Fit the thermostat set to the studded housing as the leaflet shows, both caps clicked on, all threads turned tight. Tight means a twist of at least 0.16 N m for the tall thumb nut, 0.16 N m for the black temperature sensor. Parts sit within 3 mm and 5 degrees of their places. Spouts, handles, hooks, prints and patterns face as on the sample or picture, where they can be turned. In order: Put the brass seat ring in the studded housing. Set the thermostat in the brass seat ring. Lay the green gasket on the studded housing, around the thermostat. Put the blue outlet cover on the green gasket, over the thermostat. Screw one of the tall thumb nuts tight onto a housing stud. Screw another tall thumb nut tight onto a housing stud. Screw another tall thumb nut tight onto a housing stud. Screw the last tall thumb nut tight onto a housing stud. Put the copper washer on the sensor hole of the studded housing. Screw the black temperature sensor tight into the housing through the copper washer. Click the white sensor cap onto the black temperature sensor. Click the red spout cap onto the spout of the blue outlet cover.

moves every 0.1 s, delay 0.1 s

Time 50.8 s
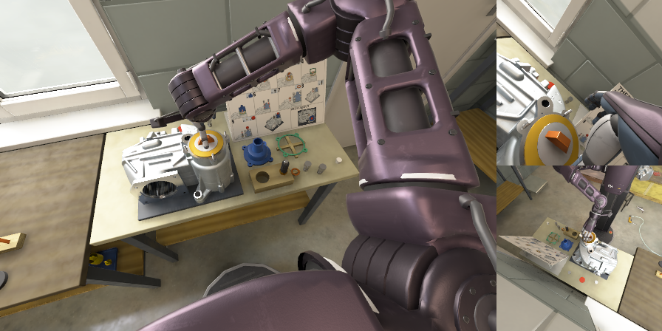C556 R471596342503600502475499597081t511473593i518606593m504605595r487591596l475579587e539526324 E480557

Rr502512494l501513489
R500500499t502502502i500497502m500497502r501501501l502502498
R504502501500502500500t501502502i500498501m500499501r500498502
R509504504500505500500t500507504i500496502m500498501e503497499
R519509509499509499500t500502501i500501500e505494498
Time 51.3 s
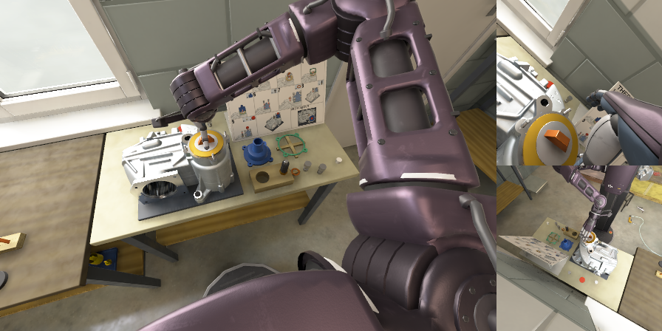C556 R473596343503600501477499597081t513471591i518607592m504609592r489608591l475603573e539526325 E480557

R528513513499513499500t500505503i500498502m500498501e511499499
R535517517499516499500t500498500i500500501m500499502e517507501
R538520519499517499500t500502502i500498501m500499501e518512502
R539522520499518498500t500497499i499500500m500501500e517514502
R539524520499519498500t500498499i499500500m500499500e515515502
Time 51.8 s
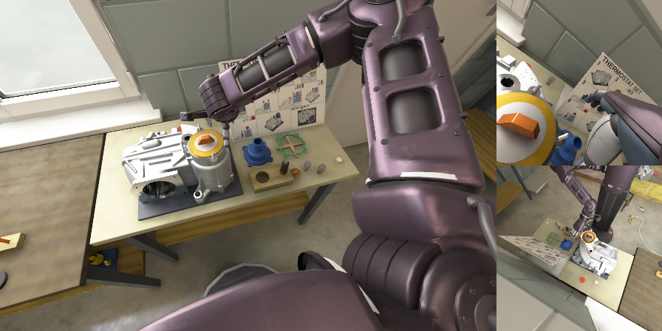C556 R489605351505600498502502600081t513474594i518606593m504607594r489607591l475603573e546528324 E480557

R538526520499519498500i500501500
R539529519499518497500
R539531519500518497500
R538531519500518497500
R538531519500518497500
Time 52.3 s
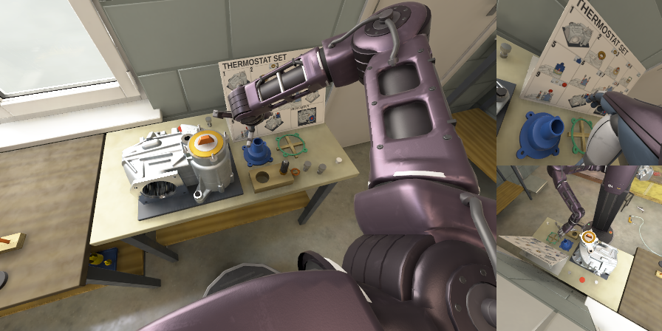C556 R509619361507600494535503594081t513472593i518607593m504606594r489607591l475603573e553537325 E480557

R537530519500518497500
R538531519500518497500
R539531519500518497500
R538531519500518497500
R537531519500518497500
